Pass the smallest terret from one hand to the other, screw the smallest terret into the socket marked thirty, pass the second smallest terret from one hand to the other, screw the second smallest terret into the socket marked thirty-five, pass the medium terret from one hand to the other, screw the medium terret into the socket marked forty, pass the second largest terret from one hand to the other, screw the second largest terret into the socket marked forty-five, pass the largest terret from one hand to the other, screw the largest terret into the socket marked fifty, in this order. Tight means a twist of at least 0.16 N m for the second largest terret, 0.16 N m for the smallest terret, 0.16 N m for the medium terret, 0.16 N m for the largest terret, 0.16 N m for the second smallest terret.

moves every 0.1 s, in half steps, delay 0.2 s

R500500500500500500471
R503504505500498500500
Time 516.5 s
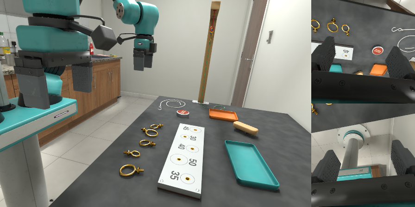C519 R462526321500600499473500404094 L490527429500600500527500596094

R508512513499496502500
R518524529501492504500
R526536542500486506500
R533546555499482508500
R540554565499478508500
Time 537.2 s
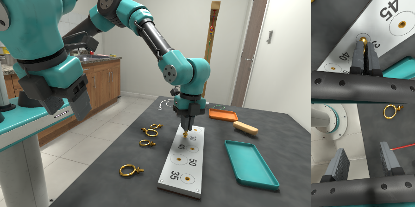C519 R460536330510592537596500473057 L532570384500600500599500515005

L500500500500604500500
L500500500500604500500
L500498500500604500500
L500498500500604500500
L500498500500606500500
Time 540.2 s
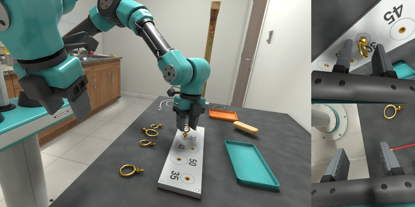C519 R460536330510592537596500473057 L532570384500600500588500548038

L500500500500396500500
L500500500500396500500
L500500500500396500500
L500500500500396500500
L500500500500396500500
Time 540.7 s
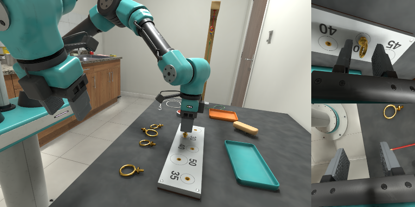C519 R460536330510592537596500473057 L532570384500600500508500600038

L500500500500396500500
L500500500500396500500
L500500500500396500500
L500500500500396500500
L500500500500394500500
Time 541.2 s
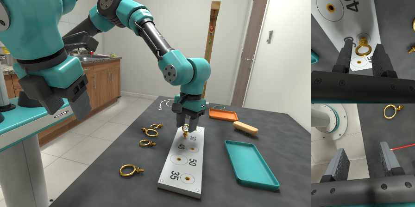C519 R460536330510592537596500473057 L532570384500600500420500560038

L500500500500396500500
L500500500501398498462
L499502502501420498500
L500502500500460500500
L500502500500488500500
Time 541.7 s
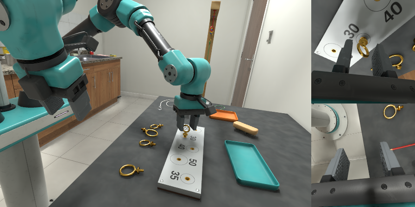C519 R460536330510592537596500473057 L532570384500600500406500467034

hold
L500500500500500500500
hold
hold
L500500500500528500500
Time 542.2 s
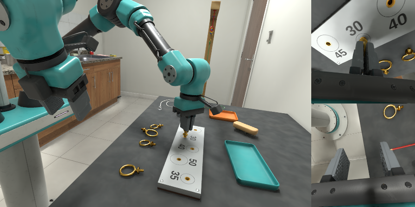C519 R460536330510592537596500473057 L532570384500600500414500450005

L500500500500570500500
L500500500500596500500
L500500500500604500500
L500500500500606500500
L500500500500604500500
